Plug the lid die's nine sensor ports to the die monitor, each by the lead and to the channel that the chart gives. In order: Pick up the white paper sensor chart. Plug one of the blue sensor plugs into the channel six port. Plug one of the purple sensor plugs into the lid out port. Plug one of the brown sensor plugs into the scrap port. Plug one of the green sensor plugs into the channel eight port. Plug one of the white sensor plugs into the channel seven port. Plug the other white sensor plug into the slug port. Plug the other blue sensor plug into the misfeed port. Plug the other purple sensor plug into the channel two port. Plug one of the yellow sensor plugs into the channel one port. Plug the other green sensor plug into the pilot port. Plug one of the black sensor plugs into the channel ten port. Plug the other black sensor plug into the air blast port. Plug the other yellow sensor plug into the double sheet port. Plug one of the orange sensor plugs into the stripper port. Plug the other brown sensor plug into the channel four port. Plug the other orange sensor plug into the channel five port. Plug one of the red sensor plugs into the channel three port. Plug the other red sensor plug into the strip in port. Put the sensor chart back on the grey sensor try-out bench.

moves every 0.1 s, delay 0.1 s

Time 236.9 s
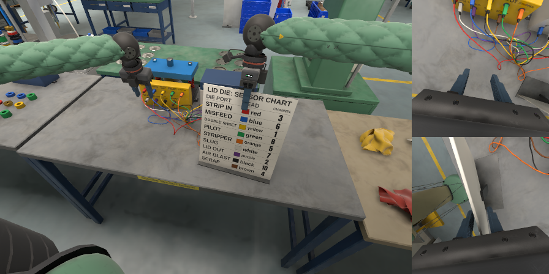C545 R532596380494598480532521592030e638535316 L436615424504598519598500479049e336551333 E519545

R505466504
R507466502
R516470495
R526476486
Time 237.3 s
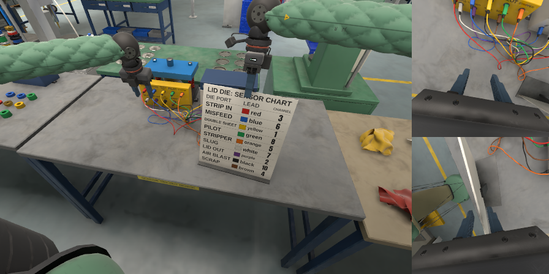C545 R534585382494598480532521592030e638530315 L436614424504598519598500479049e336551332 E519545

R536483478e524494479
R539486474
R533489478
R522493485
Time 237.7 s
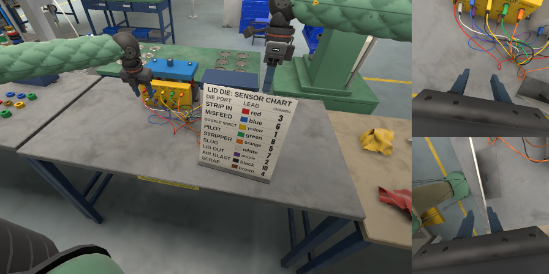C545 R547577375494598480532521592030e649526305 L436614424504598519598500479049e336551333 E519545

R510496493
R503498497
hold
R501499498
